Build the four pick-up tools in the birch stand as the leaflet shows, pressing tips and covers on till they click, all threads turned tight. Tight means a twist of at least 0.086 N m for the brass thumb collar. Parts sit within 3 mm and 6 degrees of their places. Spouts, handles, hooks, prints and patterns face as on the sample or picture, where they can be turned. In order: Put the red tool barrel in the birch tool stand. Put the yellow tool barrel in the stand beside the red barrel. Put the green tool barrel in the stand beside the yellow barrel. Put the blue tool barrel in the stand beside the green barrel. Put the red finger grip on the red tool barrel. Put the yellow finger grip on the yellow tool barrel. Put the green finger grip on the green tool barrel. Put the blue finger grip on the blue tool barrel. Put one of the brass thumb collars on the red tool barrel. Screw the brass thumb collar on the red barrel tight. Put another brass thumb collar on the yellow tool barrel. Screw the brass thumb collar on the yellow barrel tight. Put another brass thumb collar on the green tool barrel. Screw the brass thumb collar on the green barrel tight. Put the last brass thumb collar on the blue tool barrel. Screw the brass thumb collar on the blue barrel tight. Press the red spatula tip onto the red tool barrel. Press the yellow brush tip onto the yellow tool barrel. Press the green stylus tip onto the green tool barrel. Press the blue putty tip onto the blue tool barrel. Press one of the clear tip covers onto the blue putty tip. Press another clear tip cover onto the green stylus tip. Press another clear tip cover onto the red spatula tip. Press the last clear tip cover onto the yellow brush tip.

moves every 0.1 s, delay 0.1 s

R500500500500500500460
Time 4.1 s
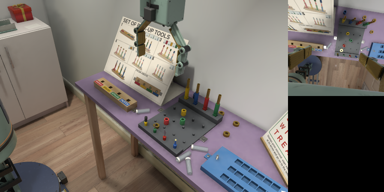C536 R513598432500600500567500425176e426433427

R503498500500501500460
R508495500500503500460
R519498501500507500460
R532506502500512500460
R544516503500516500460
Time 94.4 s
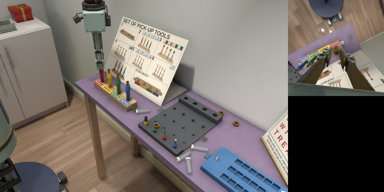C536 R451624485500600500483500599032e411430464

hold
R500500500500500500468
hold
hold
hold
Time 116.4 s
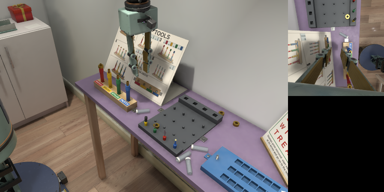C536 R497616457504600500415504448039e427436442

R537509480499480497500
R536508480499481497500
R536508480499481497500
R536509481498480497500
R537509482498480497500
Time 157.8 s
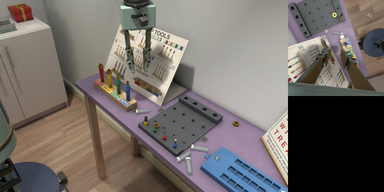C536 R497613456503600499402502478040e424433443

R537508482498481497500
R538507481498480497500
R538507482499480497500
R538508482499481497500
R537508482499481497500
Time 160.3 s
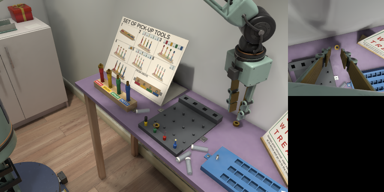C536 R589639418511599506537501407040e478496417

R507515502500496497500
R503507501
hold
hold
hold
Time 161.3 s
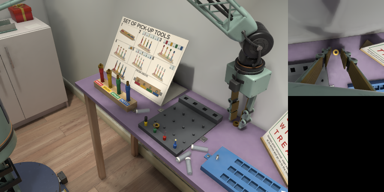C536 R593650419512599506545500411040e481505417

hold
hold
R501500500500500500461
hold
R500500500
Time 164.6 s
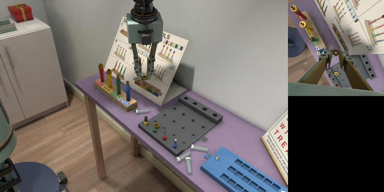C536 R501620454501599514599498511023e431438435

R453493512500483503500
R461496510500485503500
R469499508500488503500
R480504505501492502500
R488506502501496502500
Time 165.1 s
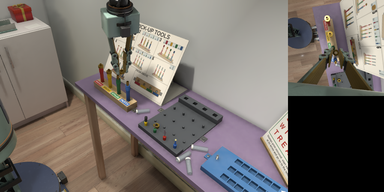C536 R477616460496599512592499540023e420430439

R496505501
hold
hold
hold
R500503501
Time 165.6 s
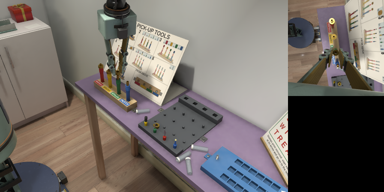C536 R472618461493599513590500545023e421431439

R500506501
R500508501
R500508500
R500509500
R500509500
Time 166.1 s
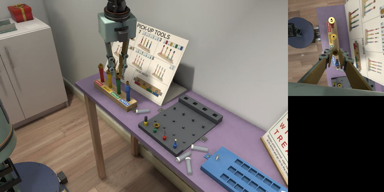C536 R472621461493599513590500545023e424433440

hold
hold
R500501500
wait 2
R500500500499500500511
hold
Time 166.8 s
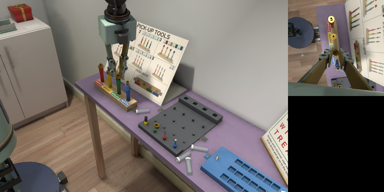C536 R473623461493599513590500545023e425434440

hold
hold
hold
R500501499496500498500
R500502499493500496500
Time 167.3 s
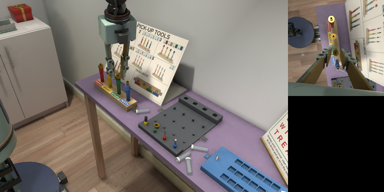C536 R473623461494599512590501544035e425434440

R499501500491500495500
R500501499492497495497
R501500500495484497500
R501500501498470499500
R501500500500462500500
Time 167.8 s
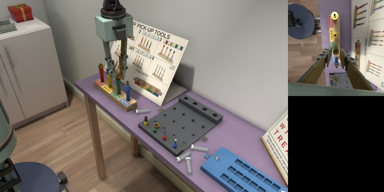C536 R473623460500600500582500557032e422433446

R500500500500461500500
R500500499500461500500
R500500500500462500500
R500500500500462500500
R500500500500464500500
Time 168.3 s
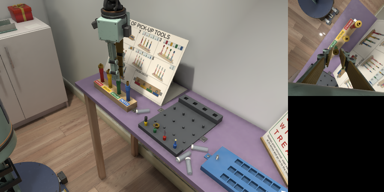C536 R473623460500600500525500597032e422433447

R500500500500477500500
R500500500500491500500
hold
R500500500500501500469
hold
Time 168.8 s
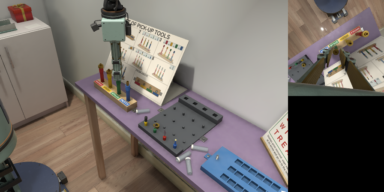C536 R473623461500600500497500600032e422433447

hold
hold
hold
hold
R500501500500517500500
R500501500500534500500
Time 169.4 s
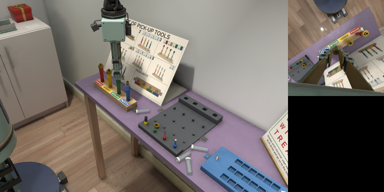C536 R473623461500600500498500600023e422433447

R500502500500542500500
R500502500500542500500
R500502500500542500500
R500502500500542500500
R500502500500542500500
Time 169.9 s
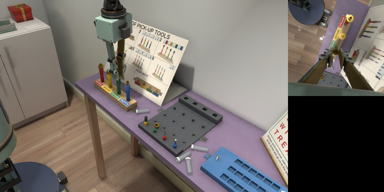C536 R473623461500600500562500578023e422433447

R500502500500543500500
R500502500500543500500
R500502500500542500500
R500502500500542500500
R500502500500542500500
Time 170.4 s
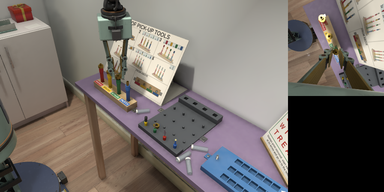C536 R473623460500600500599500513023e422433447

R500502500500542500500
R500502500500542500500
R500502500500543500500
R500502500500543500500
R500502500500542500500
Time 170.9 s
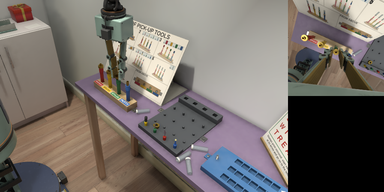C536 R473623460500600500581500441023e422433447

R500502501500542500500
R500502501500542500500
R500502500500543500500
R500501500500542500500
R500501500500542500500
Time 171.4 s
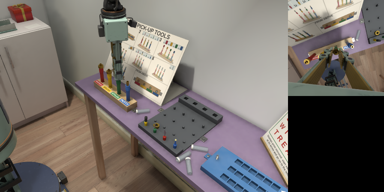C536 R473624461500600500517500401023e422433447

R500502500500542500500
R500502500500542500500
R500501500500542500500
R500501500500542500500
R500502500500542500500
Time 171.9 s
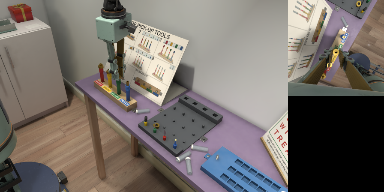C536 R473624461500600499444499417023e422433447

R500502500501542500500
R500501500501542500500
R500501500500542500500
R500502500500542500500
R500502500500542500500
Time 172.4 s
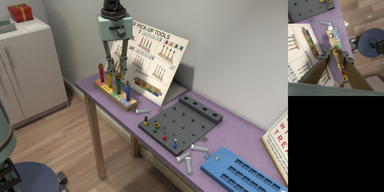C536 R473624461500600500402500480023e423433447

R500502500500542500500
R500502500500542500500
R500502500500542500500
R500502500500542500500
R500502500500542500500
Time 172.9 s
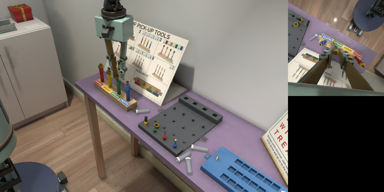C536 R473624461500600500415500553023e423433447

R500502500500537500510
R500501500500522500508
hold
R500500500
R500500500500494500500
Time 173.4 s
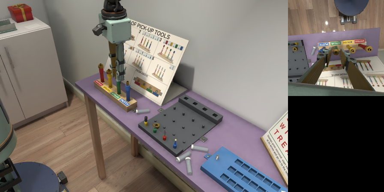C536 R473624461500600500452500588032e423433447

R500500500500479500500
R500500500500465500500
R500500500500459500500
R500500500500458500500
R500499500500458500500
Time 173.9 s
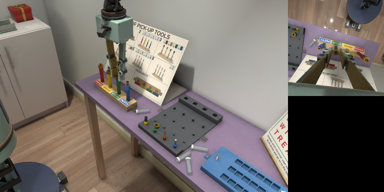C536 R473624460500600500425500566032e423433447

R500500500500458500500
R500500500500458500500
R500500500500458500500
R500499500500458500500
R500500500500458500500
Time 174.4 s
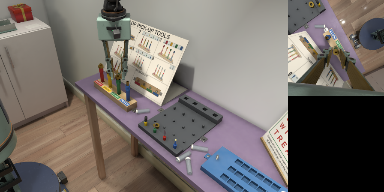C536 R473624460500600500401500488032e423433447

R500500500500458500500
R500500500500458500500
R500500500500458500500
R500500500500458500500
R500500500500458500500
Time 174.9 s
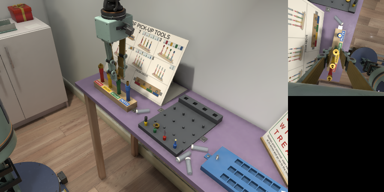C536 R473624461500600500431500427032e423433447

R500500500500458500500
R500500500500458500500
R500500500500458500500
R500500500500458500500
R500500500500458500500
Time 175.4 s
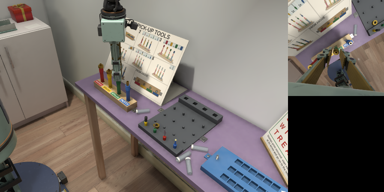C536 R473624461500600500501500400032e423433447

R500500500500458500500
R500500500500458500500
R500500500500458500500
R500500500500458500500
R500500500500458500500
